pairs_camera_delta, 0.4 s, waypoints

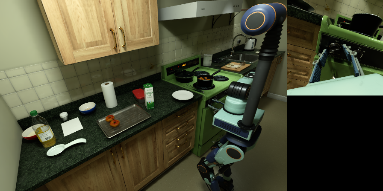R 699 82 1455, -57 -33 76, 64 -75 16, 62. Base. Camera 1626, -10 -88 -46

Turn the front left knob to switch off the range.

position x=+0 y=+0 z=+0 grip=-42 | base forward=+0 left=+0 turn_left=+0.0
